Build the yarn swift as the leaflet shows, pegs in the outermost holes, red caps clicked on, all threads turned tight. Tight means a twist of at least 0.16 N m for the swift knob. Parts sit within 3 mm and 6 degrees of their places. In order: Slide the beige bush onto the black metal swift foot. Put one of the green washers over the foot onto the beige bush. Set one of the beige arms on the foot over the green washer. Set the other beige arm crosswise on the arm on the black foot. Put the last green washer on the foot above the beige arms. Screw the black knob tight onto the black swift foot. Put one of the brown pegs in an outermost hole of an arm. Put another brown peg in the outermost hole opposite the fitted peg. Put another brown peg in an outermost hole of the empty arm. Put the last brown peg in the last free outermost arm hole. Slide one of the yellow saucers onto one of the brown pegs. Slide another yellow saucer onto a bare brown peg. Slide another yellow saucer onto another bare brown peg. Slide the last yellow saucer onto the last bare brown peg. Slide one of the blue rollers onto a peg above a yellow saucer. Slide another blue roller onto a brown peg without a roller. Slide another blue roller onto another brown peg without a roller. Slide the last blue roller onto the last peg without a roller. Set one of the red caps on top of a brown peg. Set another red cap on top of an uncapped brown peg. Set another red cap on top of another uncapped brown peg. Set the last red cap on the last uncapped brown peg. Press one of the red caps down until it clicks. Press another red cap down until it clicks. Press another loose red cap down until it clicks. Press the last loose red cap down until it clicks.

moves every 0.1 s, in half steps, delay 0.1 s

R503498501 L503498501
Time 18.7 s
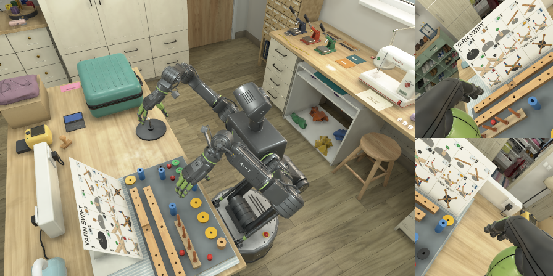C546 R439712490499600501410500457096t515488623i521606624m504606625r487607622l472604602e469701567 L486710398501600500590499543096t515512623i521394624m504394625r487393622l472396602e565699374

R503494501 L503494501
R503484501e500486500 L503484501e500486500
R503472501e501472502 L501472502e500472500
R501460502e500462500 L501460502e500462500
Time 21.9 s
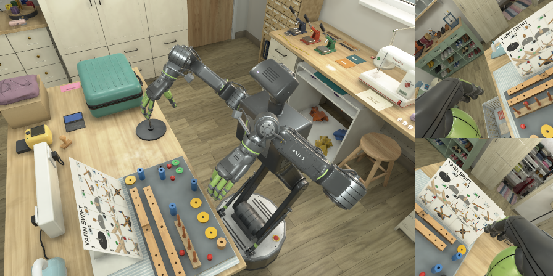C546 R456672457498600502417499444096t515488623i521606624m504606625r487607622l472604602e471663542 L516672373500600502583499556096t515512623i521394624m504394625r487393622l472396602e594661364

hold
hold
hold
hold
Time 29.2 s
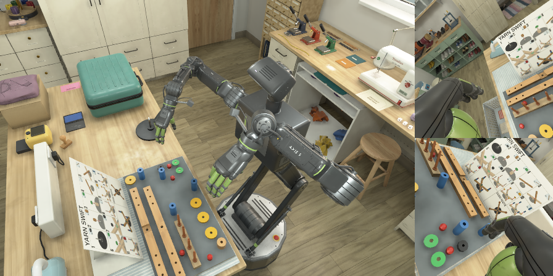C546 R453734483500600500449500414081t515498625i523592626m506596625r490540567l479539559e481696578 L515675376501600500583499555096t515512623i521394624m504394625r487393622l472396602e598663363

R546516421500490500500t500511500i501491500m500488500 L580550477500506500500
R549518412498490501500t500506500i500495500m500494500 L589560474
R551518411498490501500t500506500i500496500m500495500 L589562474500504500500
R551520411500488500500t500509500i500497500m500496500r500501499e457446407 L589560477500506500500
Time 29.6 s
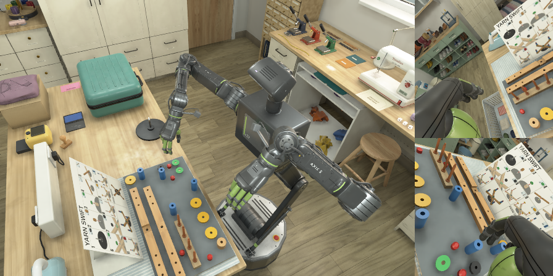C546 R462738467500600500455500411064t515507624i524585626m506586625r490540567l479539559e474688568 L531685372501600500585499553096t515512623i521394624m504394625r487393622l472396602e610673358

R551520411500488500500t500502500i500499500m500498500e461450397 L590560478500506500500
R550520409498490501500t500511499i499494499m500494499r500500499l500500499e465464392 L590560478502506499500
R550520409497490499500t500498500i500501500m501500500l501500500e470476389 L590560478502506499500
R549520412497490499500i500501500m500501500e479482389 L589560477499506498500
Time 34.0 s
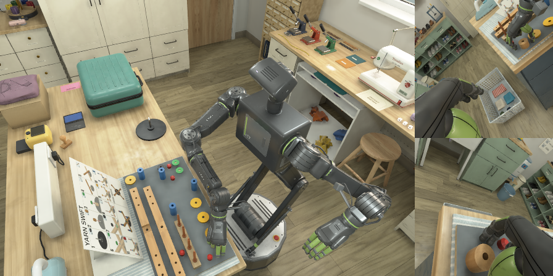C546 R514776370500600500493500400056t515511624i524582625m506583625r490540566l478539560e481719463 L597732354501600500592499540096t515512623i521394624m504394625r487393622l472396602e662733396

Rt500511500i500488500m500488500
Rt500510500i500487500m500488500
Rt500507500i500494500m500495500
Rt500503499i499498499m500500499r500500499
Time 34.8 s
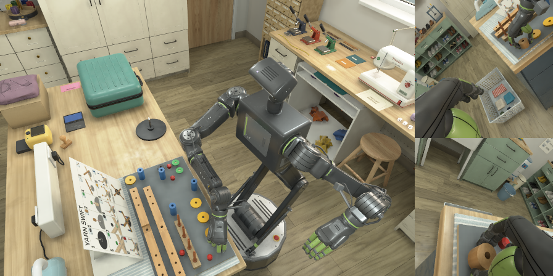C546 R514775371500600500493500400030t515524624i524570625m506569625r490540564l479540558e480721464 L597732354501600500592499540096t515512623i521394624m504394625r487393622l472396602e662733396

R472448550500510500500r500500497
R460454573500512500500t501514497r500500497l500500498
R452464590500514500500r500500497l501501498
R448468595500516500500
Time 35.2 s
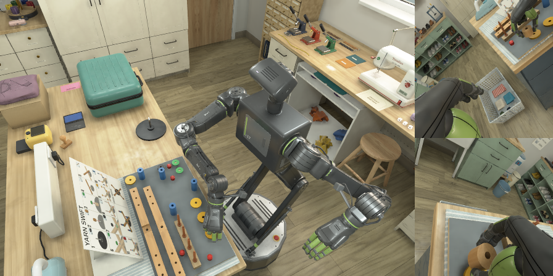C546 R509766380500600500487500401030t515524624i524569625m506568625r490540561l479540555e472717472 L597732354501600500592499540096t515512623i521394624m504394625r487393622l472396602e662733396

R449470594502516499500m500493498r500501497l500501498e451478581
R449472594502516499500
R449472594502514499500
R449472597502514499500r499501499l500501498
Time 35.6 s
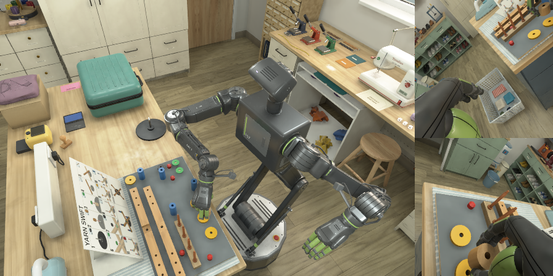C546 R498759401500600499475499403030t515524624i524568625m506568625r491541557l479541553e461713490 L597732354501600500592499540096t515512623i521394624m504394625r487393622l472396602e662733396

R449470597501516502500
R448472595501516502500e483478592
R446476596502516499500t502515497r500502499e488480603
R447484598502516499500e495488608
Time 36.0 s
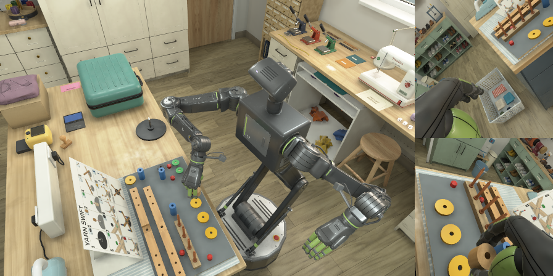C546 R485753424500600500463499407030t515524624i524568625m506568625r490542556l478542551e455709518 L597732354501600500592499540096t515512623i521394624m504394625r487393622l472396602e662733396

R449488597500516500500e505490609
R447490598502516499500
R447492598502516499500
R447496598503516501500t501510498i499495499m500495499
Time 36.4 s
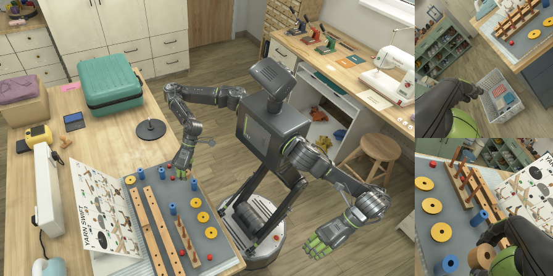C546 R473751445500600500452500412030t516524624i524568625m506568625r490543556l478542551e458708542 L597732354501600500592499540096t515512623i521394624m504394625r487393622l472396602e662733396

R446492596501516502500
R448492595500516500500
R447492598500514500500
R447492598502514499500
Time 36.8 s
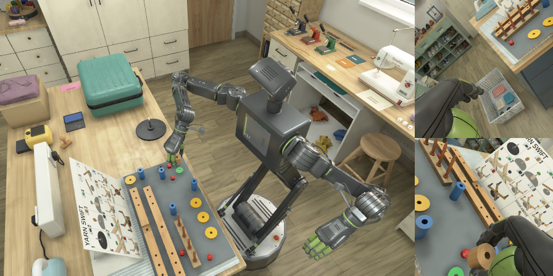C546 R463750463500600499443500418030t516524625i524569625m506568625r490543556l478542551e465707560 L597732354501600500592499540096t515512623i521394624m504394625r487393622l472396602e662733396

R447492598502516499500
R446492596500516500500
R448492595501516502500
R448492595503516501500
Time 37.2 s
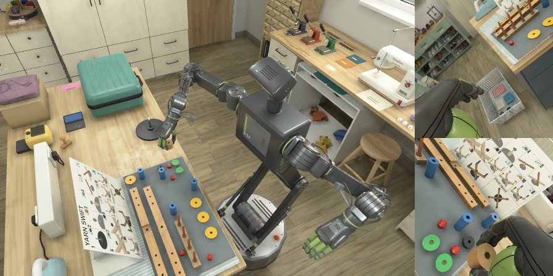C546 R451748484500600499434500425030t516524625i524569625m506568625r490543556l478542551e480706578 L597732354501600500592499540096t515512623i521394624m504394625r487393622l472396602e662733396

R448492595502516499500
R447492593500516500500
R448492595500516500500e546500530
R446492596500516500500e541506525
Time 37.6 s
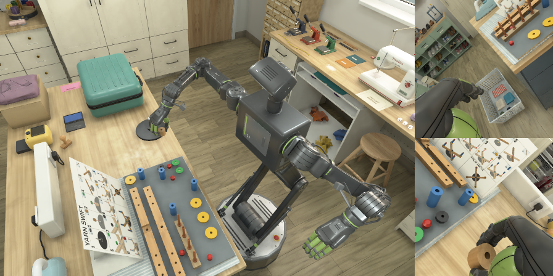C546 R440746505500600500425500434030t516524625i524569625m506568625r490543556l478542551e494705588 L597732354501600500592499540096t515512623i521394624m504394625r487393622l472396602e662733396

R445492594500516500500
R447492593503516501500
R448492592503516501500t500512497i499494499m500494498
R451494588500516500500t500510498
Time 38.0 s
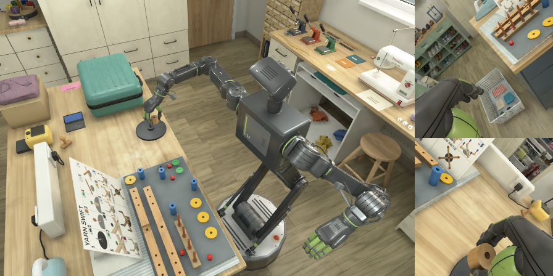C546 R426745529500600500417500445030t516524625i524569625m506568625r490543556l478542551e502705593 L597732354501600500592499540096t515512623i521394624m504394625r487393622l472396602e662733396

R454500579500514500500
R467510557501510502500t500512498
R480518536501506502500t500514497i499493499m500493498
R490512515i499493498
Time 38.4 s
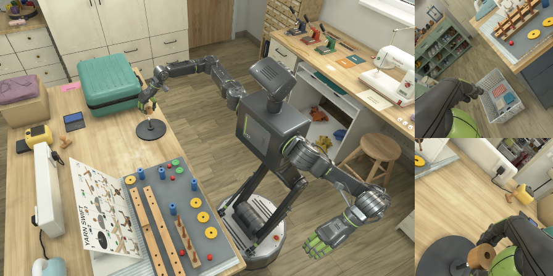C546 R418746544500600500412500453030t515523625i524569626m506568625r490543556l478542551e504705594 L597732354501600500592499540096t515512623i521394624m504394625r487393622l472396602e662733396

R497504502502502499500
hold
hold
hold
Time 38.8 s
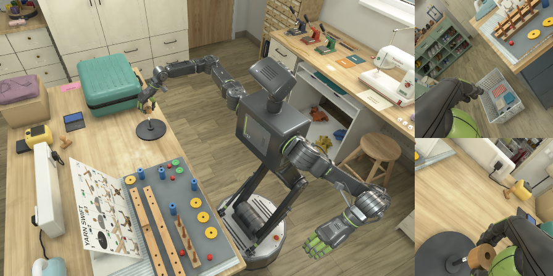C546 R417747545500600500411500454030t515524625i524568625m506568625r490543556l478542551e504705594 L597732354501600500592499540096t515512623i521394624m504394625r487393622l472396602e662733396

hold
R498500497
R499500494
Rt502514497
hold
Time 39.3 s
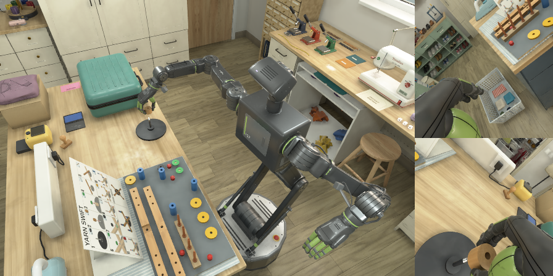C546 R417747545500600500411500454030t515524625i524568625m506568625r490543556l478542551e504705594 L597732354501600500592499540096t515512623i521394624m504394625r487393622l472396602e662733396

hold
R498510497
R494522494501500502500t501511498i499495499m500495498
R494528494
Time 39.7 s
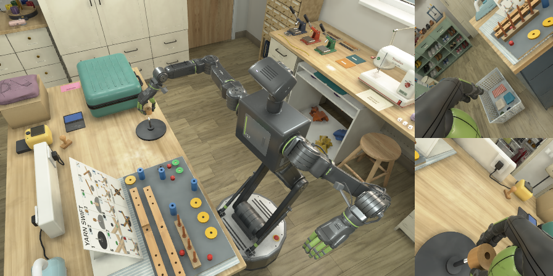C546 R417749545500600501411500454030t516523625i524568625m506568625r490543556l478542551e503705593 L597732354501600500592499540096t515512623i521394624m504394625r487393622l472396602e662733396

R494528494503500501500
R495524496
R498516497e496508500
R499508498
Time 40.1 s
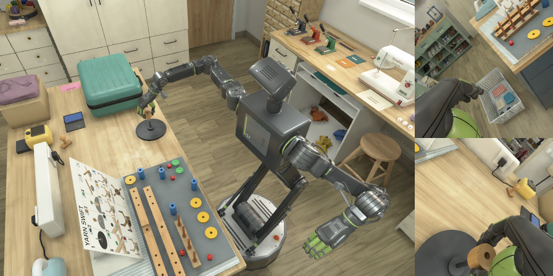C546 R416755544500600502411500454030t516523625i524569625m506568625r490543556l478542551e502705593 L597732354501600500592499540096t515512623i521394624m504394625r487393622l472396602e662733396

hold
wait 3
R499500498
R500502500
R500506500
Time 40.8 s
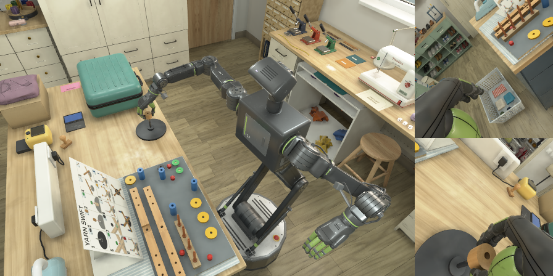C546 R415756544499600502411500454030t516523625i524569625m506568625r490543556l478542551e502706593 L597732354501600500592499540096t515512623i521394624m504394625r487393622l472396602e662733396

R500508500
R499510498
R499510498
R499510498
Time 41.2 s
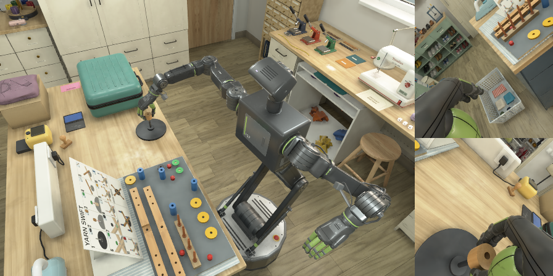C546 R416758544499600502411500454030t516523625i524569625m506568625r490543556l478542551e502705593 L597732354501600500592499540096t515512623i521394624m504394625r487393622l472396602e662733396

R499510498
R499510498
R499510498
R501510497
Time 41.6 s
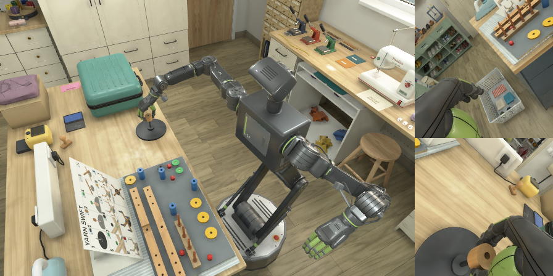C546 R415760544499600502411500454030t516523625i524569625m506568625r490543556l478542551e502705593 L597732354501600500592499540096t515512623i521394624m504394625r487393622l472396602e662733396

R499510498
R500510500
R500510500
R499510498
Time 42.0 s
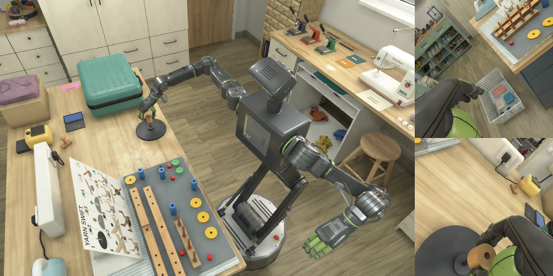C546 R416763544499600502411500454030t516523625i524569625m506568625r490543556l478542551e502705593 L597732354501600500592499540096t515512623i521394624m504394625r487393622l472396602e662733396

R499508498
R499508498
R499510498
R501510497t500511497i500495499
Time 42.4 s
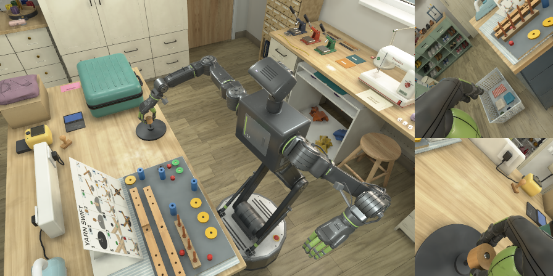C546 R415765544499600502411500454030t516523625i524569625m506568625r490543556l478542551e502705593 L597732354501600500592499540096t515512623i521394624m504394625r487393622l472396602e662733396

R499510498
R500510500
R499510498
R499510498
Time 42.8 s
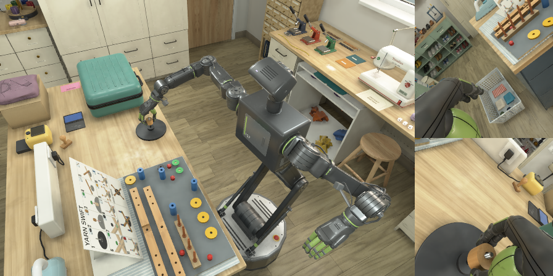C546 R416768544499600502411500454030t515523624i525569625m507568625r490543556l478542551e501705592 L597732354501600500592499540096t515512623i521394624m504394625r487393622l472396602e662733396

R499510498
R499510498
R499510498
R499510498
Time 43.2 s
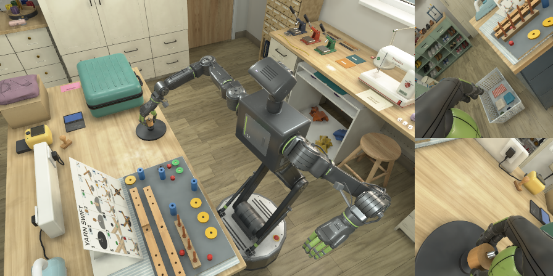C546 R416770544499600502411500454030t515523624i525568625m507568625r490543556l478542551e501705592 L597732354501600500592499540096t515512623i521394624m504394625r487393622l472396602e662733396

R500510500
R500510500
R499510498
R499510498
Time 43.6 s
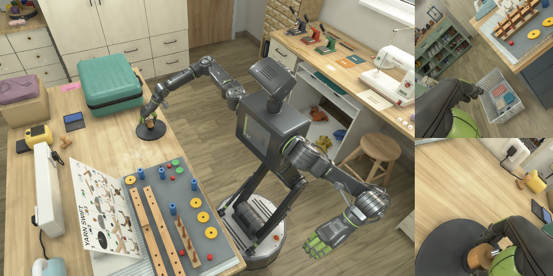C546 R416772544499600502411500454030t515523624i525568625m507568625r490543556l478542551e500705592 L597732354501600500592499540096t515512623i521394624m504394625r487393622l472396602e662733396

R500510500
R499510498
R499510498
R499506498
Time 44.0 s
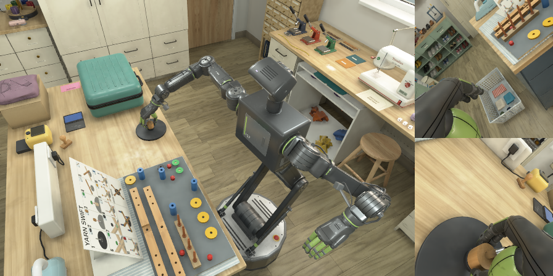C546 R416775544499600502411500454030t515523624i525568625m507568625r490543556l478542551e500705592 L597732354501600500592499540096t515512623i521394624m504394625r487393622l472396602e662733396

R502504499502500499500
Rt502513498m499493498
Rt502514497i498494499
Rt502515497
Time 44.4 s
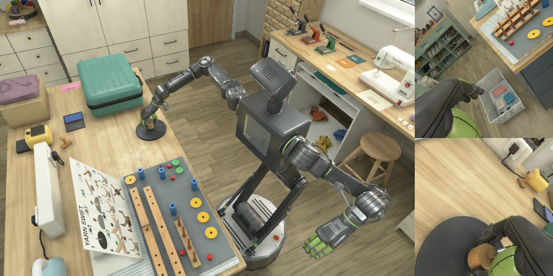C546 R416775544499600502411500454030t515524624i525568625m506568625r490543556l478542551e499705592 L597732354501600500592499540096t515512623i521394624m504394625r487393622l472396602e662733396

Rt501508499i499497500m500496499
Rt499500500i501500500m501500500
R500506500t500498500i501502500m501502500
Rt500496500i501504500m500504500
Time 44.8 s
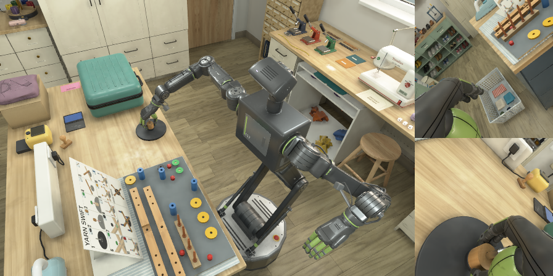C546 R416775544499600502411500454031t515523624i524569626m506569625r490543556l478542551e499705592 L597732354501600500592499540096t515512623i521394624m504394625r487393622l472396602e662733396

R497496499t500490500i500512500m500511500r500499502l500499501
R499482498m500511500r500497503l500498505
R499466498t500495500i499507499m500507500r500499505l500499504
R499450498i499501500r500499503l501498504
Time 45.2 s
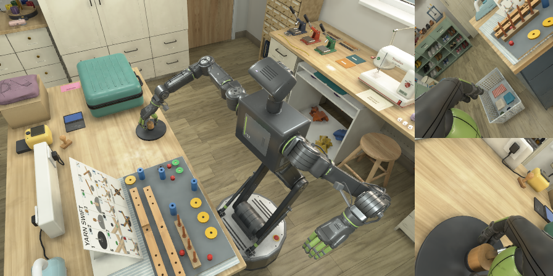C546 R416774544500600502411501454052t515514624i525580626m506580625r490541558l478540554e500705592 L597732354501600500592499540096t515512623i521394624m504394625r487393622l472396602e662733396

R499436498r500501504l501499504
R499424498r500500504l501499504
R501426497
R501436497r500500502e502506503
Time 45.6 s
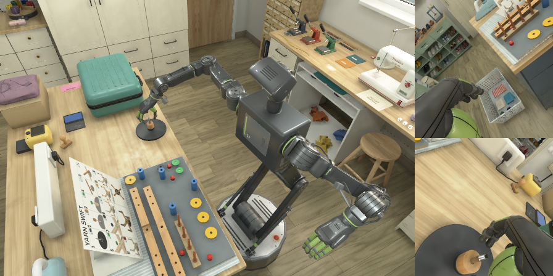C546 R415761544499600502411501454052t515513624i524580626m506581625r490541563l479539558e502705593 L597732354501600500592499540096t515512623i521394624m504394625r487393622l472396602e662733396

R500456500
R497480499r500499501
Rr500499501
R499498498
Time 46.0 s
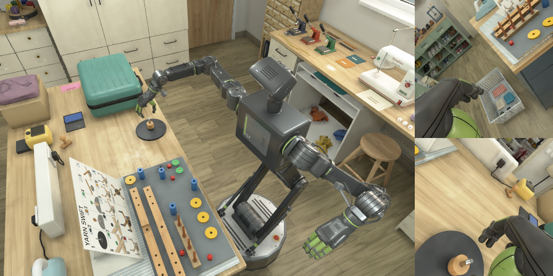C546 R416752544500600503411501454052t515513624i524580626m506581625r490541565l479539559e502705593 L597732354501600500592499540096t515512623i521394624m504394625r487393622l472396602e662733396

Rr500500501
Rt500499500i500501500m500499500
R499500498t500494501i498508501m499490497
Rt500485501i495517501m499471479
Rt500479499i494521498m500466460
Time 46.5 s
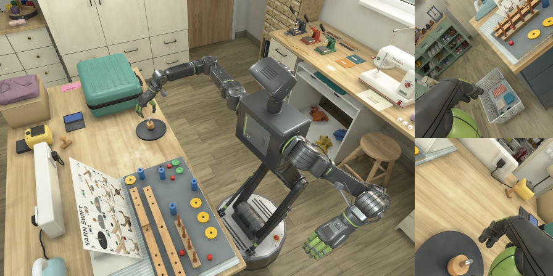C546 R416752544500600502411501454055t515509625i523586627m506574623r490540566l479539559e502705593 L597732354501600500592499540096t515512623i521394624m504394625r487393622l472396602e662733396

Rt500481498i493516497m501477457
Rm501492476
Rm501497491
Rm500500495
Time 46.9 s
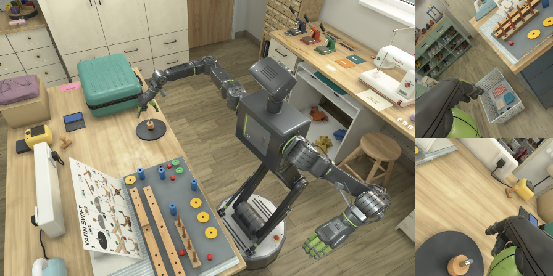C546 R416752544500600503411501454070t515489623i515605624m506543579r490540566l479539559e502705593 L597732354501600500592499540096t515512623i521394624m504394625r487393622l472396602e662733396

hold
hold
hold
R511502479500494500500t500512502i500488502
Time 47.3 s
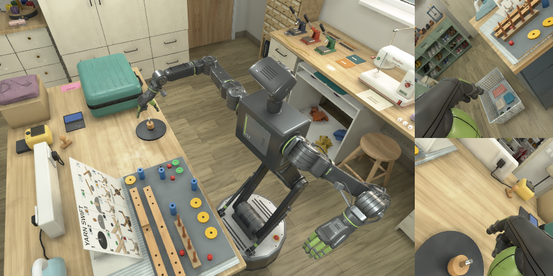C546 R416752544500600503411501454072t515488623i515606623m506544574r490540566l479539559e502705593 L597732354501600500592499540096t515512623i521394624m504394625r487393622l472396602e662733396

R523506460500486500500t500516500i500481497
R535512442500480500500t500515497i500484495
R543514427499476498500t500511492i501486484
R548516417499472498500t501512484i500495492
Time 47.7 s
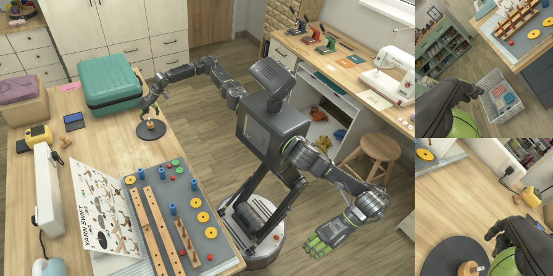C546 R422754534499600502417501444045t515505622i515586620m506544574r490540566l479539559e502705593 L597732354501600500592499540096t515512623i521394624m504394625r487393622l472396602e662733396

R548516413498470501500t500508488i500496493
R550518413497470499500t500505491i500498495
R550518413499472498500t499501500i500498499
R550518413499472498500t500505500i501495499m500500498r500500498l500501499
